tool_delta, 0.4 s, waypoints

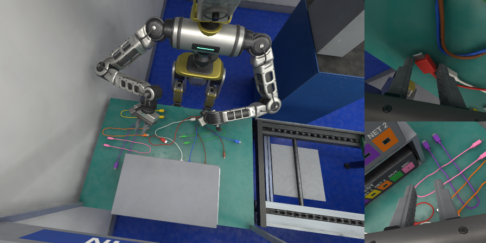R -170 777 243, -36 77 -53, -83 0 55, 27. L 148 950 380, -23 90 36, -84 1 -54, 34. Base. Camera 971, 4 94 35, 100 -4 0

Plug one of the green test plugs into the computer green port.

R496495500499500502500 L507493432506508517499
